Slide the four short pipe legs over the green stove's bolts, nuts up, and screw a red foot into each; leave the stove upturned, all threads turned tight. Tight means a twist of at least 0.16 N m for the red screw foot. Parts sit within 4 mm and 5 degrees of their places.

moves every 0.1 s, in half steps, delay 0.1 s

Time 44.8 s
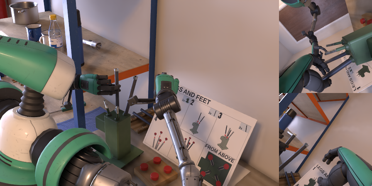C529 R519634502500571571508430571044t515517624i524576625m506576625r490540567l479539560e530643371 L478643529591512539459520589022t515471625i524434625m507435626r490458556l478459551e350677529

Li500499500m500497500r500501504
Lt500501500r500500503l501501506
Lr500500502
Lr500500502l501501504
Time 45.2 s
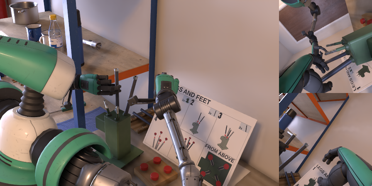C529 R519634502500571571508430571044t515517624i524576625m506576625r490540567l479539560e530643371 L478643529591512539459520589031t515476624i524431625m507430625r490460562l478461557e350677529

Lr500500502
Lr500500502
Lr500500502
R500502500 L500502500
Re497488497 Le497494492
R500502500e494478493 L500502500e493486484
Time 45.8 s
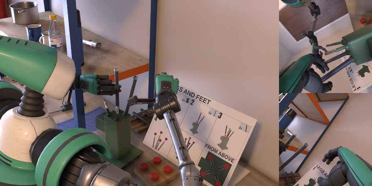C529 R519634502500571571508430571044t515517624i524576625m506576625r490540567l479539560e530643371 L478643529591512539459520589030t515476624i524431625m507430625r490460565l479461560e350677529

R500498500e491470490 Lr500500501e492478477
Re489468489 Le492478473
Re489466491 Le492476471
Re489468491 L500502500e494476472
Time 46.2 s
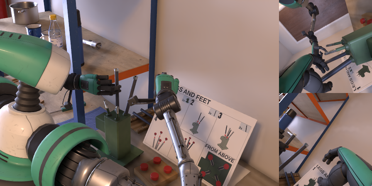C529 R519634502500571571508429570044t515517624i524576625m506576625r490540567l479539560e528636369 L478643529591512539460520589030t515476624i524431625m507430625r490460566l479461560e349672524

R500502500e490470494 Le496478473
R500498500e491476494 L500500500e496482477
Re495482496 L498498499e498486484
Le499492493
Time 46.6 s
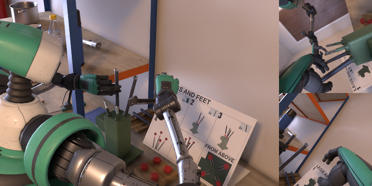C529 R519633502500571571508429570044t515517624i524576625m506576625r490540567l479539560e526631368 L478643529591512539460520589030t515476624i524431625m507430625r490460566l479461560e348669519

hold
hold
hold
hold
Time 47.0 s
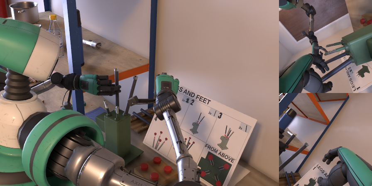C529 R519634502499571571508430571044t515517624i524576625m506576625r490540567l479539560e526631368 L478643529591512539460520589030t515476624i524431625m507430625r490460566l479461560e348668519

hold
L493496497502500501500
L483494493
L470484488499496504500
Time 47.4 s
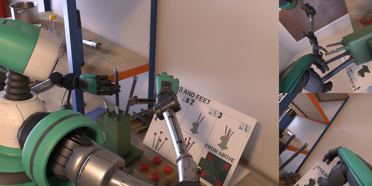C529 R519634502500571571508430571044t515517624i524576625m506576625r490540567l479539560e526631368 L477643529591512539459519589030t515476624i524431625m507430625r490460566l479461560e346668518

L467470487496490505500
L476446490494484510500e470438531
L492424499490478513500t500499500i500499500e506450543
L513410512487472516500t501495499i500501500m499503499r500499499l500500499e559482552
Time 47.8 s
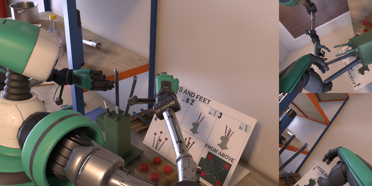C529 R519633502500571571508429570044t515517624i524576625m506576625r490540567l479539560e526631367 L472633527586520547449519584030t515476624i524431625m507430625r490460566l479461560e341658524

L531408525482466517500t500499500i500501500m500501500r500499500l500499500
L547416538481464516500t500497500m500502500
L559430545480466513500t500501500m500499500
L569452549478468513500t500501500
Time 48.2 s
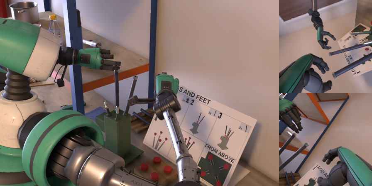C529 R519634502500571571508430571044t515517624i524576625m506576625r490540567l479539560e526631368 L478619534572533561432522570026t515473624i524432625m506432625r490459566l479460560e358658532

L573472553475468514500m500499500l500501500
L574496556473468513500
L572512557472470510500
L570528556473470508500
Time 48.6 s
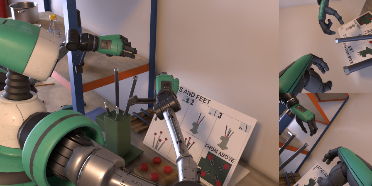C529 R519634502500571571508430571044t515517624i524576625m506576625r490540567l479539560e526631368 L492615545554550568416525548028t515474624i523432625m506431625r490459566l478461560e383652538

L567536553471472508500
L561546551469472507500
L556552548469474507500
L552562547469474507500
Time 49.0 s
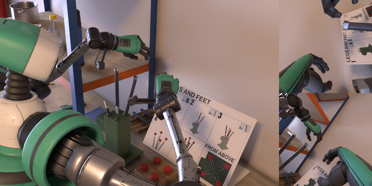C529 R519634502500571571508430571044t515517624i524576625m506576625r490540567l479539560e526631368 L504623556538566565407528525028t515474624i524432625m506431625r490459566l478461560e398650536

L549566545467474506500
L544572546468474504500
L540578544469474503500
L537586543467474502500
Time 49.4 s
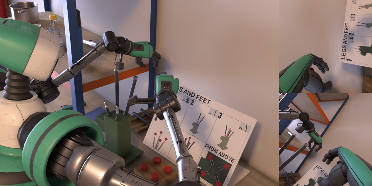C529 R519634502500571571508430571044t515517624i524576625m506576625r490540567l479539560e526631368 L513638566523582553404528498028t515474624i524432625m506431625r490459566l478461560e409649532

L533592541468474500500
L527600539470472499500e518502488
L521608539471472497500e511506489
L513614538472472495500e508516486
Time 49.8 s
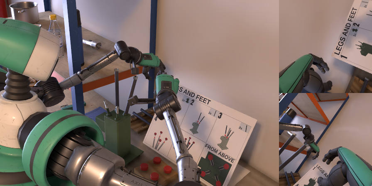C529 R519634502500571571508430570044t515517624i524576625m506576625r490540567l479539560e526631367 L519656574514592538407525474028t515474624i524432625m506431625r490459566l478461560e414650529

L506620533475472492500
L498622527478472489500
L490622524479474487500
L484620519482476486500
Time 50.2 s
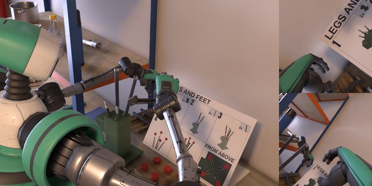C529 R519634502500571571508430571044t515517624i524576625m506576625r490540567l479539560e526631368 L519676579514595527414525455028t515474624i524432625m506431625r490459566l478461560e415654526

L481608516486478486500
L483582510492482488500
L489554506494488493500
L495526502497494497500
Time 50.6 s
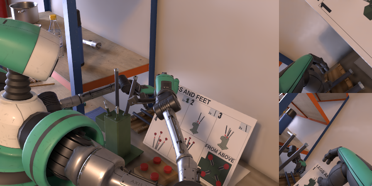C529 R519634502500571571508430571044t515517624i524576625m506576625r490540567l479539560e526631367 L516697582519596520424527441028t515474624i523432625m506431625r490459566l478461560e412663521

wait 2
L500498500
hold
L502504501
L504514501
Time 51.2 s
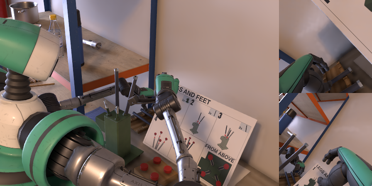C529 R519634502500571571508430571044t515517624i524576625m506576625r490540567l479539560e526631367 L516698582519596519425527440028t515474624i524432625m506431625r490459566l478461560e412663521

L507528505
L510542506
L511548509
L510546508499500497500
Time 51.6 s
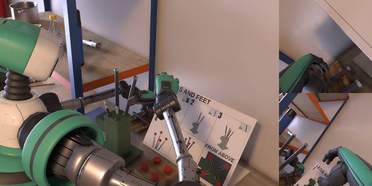C529 R519634502500571571508430571044t515517624i524576625m506576625r490540567l479539560e526631367 L518705583519596519425527440028t515474624i524432625m506431625r490459566l478461560e415662520

L508534507
L505522504
L501512503
hold
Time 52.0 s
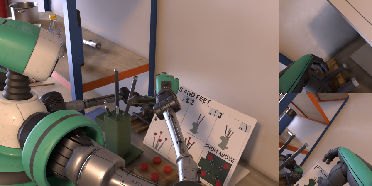C529 R519634502500571571508430571044t515517624i524576625m506576625r490540567l479539560e526631368 L519711585520596519425527440028t515474624i524432625m506431625r490459566l478461560e418660519

hold
hold
Lt500496500i500504500m500504500
hold
Lt500496500i500504500m500505500
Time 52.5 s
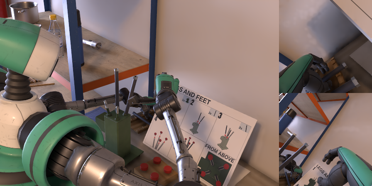C529 R519634502500571571508430571044t515517624i524576625m506576625r490540567l479539560e526631367 L519711585520596519425528440022t515472624i524435625m506434625r490459566l478461560e418660519

Lt500497500i500504500m500505500
Lt500497500i500504500m500505500
Lt500497500i500504500m500505500
Lt500497500i500504500m500505500
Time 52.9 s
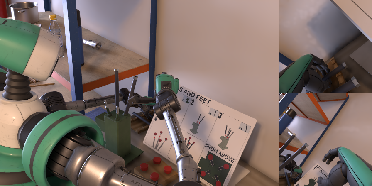C529 R519634502500571571508430571044t515517624i524576625m506576625r490540567l479539560e526631367 L519711585520596519425528440014t515468624i524440625m506440625r490459566l478461560e418660519

Lt500501500i500504500m500505500
Lm500499500
Lt500495499i500501500m500501499r500500499
Lt501489497i499501499m500503498r500500497l501499498
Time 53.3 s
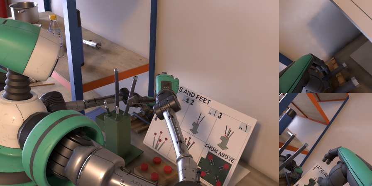C529 R519634502500571571508430571044t515517624i524576625m506576625r490540567l479539560e526631367 L519711585520596519425528440013t515469624i524442626m506441625r490459566l478461560e418660519

Lt501488497i499503499m499505498
L500496500i499505498m499506498r500500497l501499497
L500490500r500500497
L500480500r500500497l500500498
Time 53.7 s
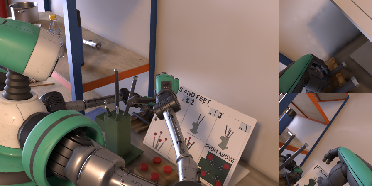C529 R519634502500571571508430571044t515517624i524576625m506576625r490540567l479539560e526631367 L519711585520596519425528440010t515467624i523442625m506442625r490459563l479460557e418660519

L501466498r500500497l500500498
L500460500
L500462500r500499497l500499498
L500474500
